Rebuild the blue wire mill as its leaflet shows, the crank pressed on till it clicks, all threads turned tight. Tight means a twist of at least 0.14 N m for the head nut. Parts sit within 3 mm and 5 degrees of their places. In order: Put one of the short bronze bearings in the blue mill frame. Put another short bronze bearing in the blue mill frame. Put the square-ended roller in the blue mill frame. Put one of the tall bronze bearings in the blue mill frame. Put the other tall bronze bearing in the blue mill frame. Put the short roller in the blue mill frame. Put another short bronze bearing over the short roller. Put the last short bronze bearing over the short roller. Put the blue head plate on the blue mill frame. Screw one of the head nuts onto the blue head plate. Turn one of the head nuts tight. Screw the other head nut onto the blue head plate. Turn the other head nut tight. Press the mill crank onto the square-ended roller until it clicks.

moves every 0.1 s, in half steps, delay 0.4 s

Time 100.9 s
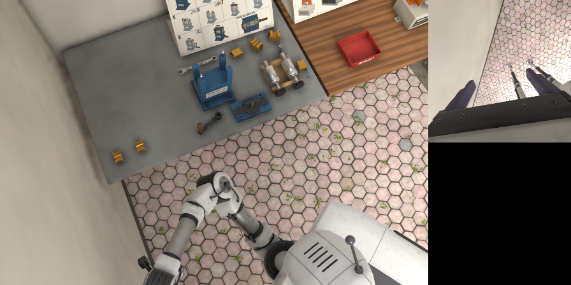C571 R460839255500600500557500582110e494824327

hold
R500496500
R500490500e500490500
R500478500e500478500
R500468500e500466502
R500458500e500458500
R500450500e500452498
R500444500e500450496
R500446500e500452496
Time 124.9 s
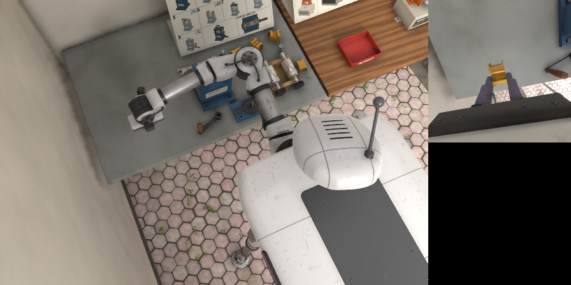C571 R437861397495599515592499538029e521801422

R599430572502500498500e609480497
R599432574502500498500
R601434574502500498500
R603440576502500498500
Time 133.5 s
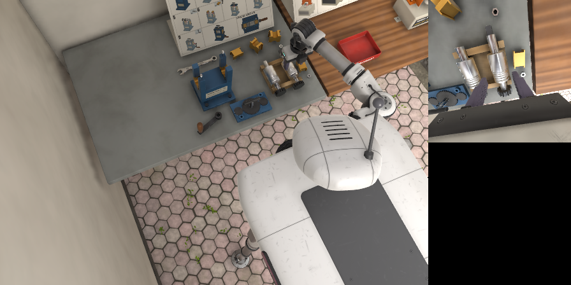C571 R570879464500600500593500538054e626824392

R500510500
hold
R500500500
hold
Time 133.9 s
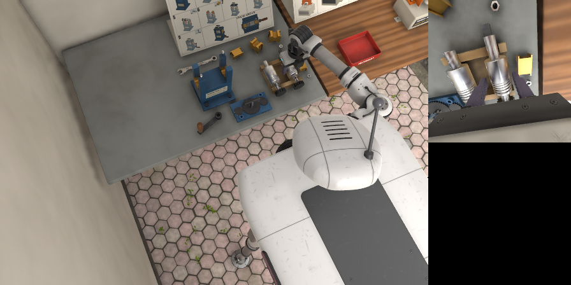C571 R570889464500600500593500538054e625828392

R500502500
R500502500500500500460
R500502500500500500460
R500500500500500500460
R500500500500500500460
R500500500500500500490
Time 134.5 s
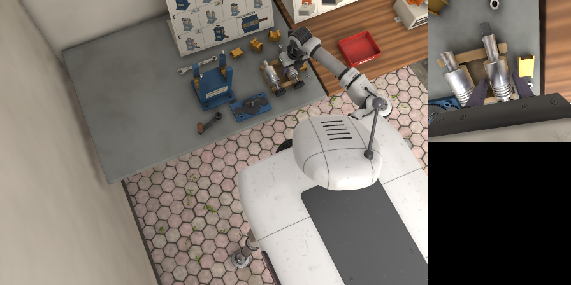C571 R570889464500600500593500538054e625828392

R500500500500500500490
R500500500500500500490
hold
hold
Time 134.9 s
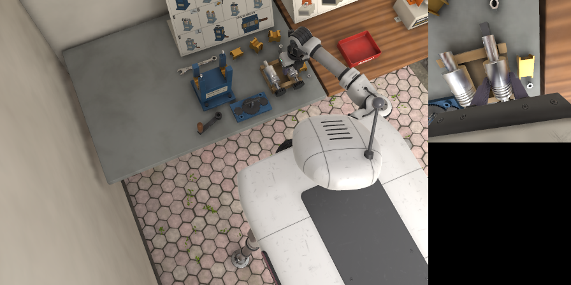C571 R570890464500600500593500538041e625828392

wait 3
R500472500
R496442500500502500500
R480412502502512500500e493464513
R460392502502526500500
R433390506500540500500
R417392506500550500500
R407394507500556500500
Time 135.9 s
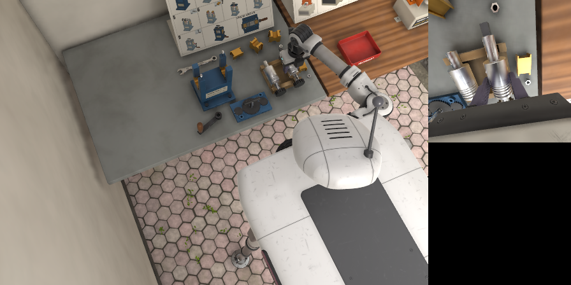C571 R570884465500600500593500536041e626826393

R407392505502558500500
R407392505500558500500e439418544
R407396505500558500500e434408538
R402400498502560500500e430416533
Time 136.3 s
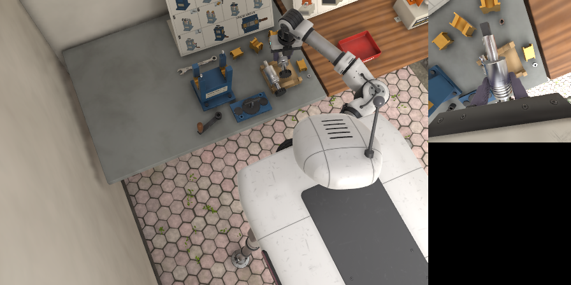C571 R553861465500600500600500502041e618814402

R395412488502560500500e429434531
R389436467502560500500e431448527
R384462450500560500500e433458524
R383482438500560500500e435476526
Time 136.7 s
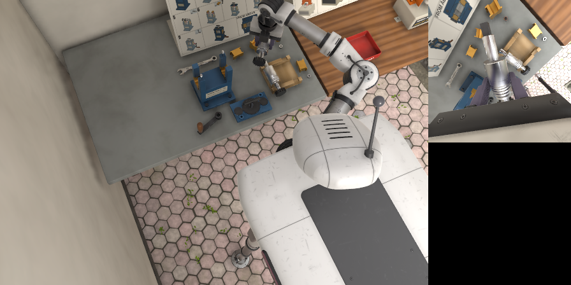C571 R537843466500600500594500466041e608801409

R384490434500558500500
R392496435500554500500
R405502442500548500500
R437518462502532502500
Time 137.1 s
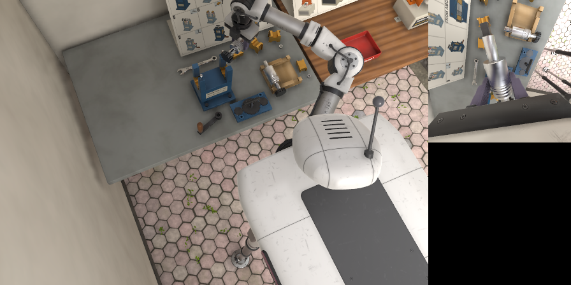C571 R510833457500600500567500426041e590789416

R470538481502516502500
R493552493
R500556500
R500556498
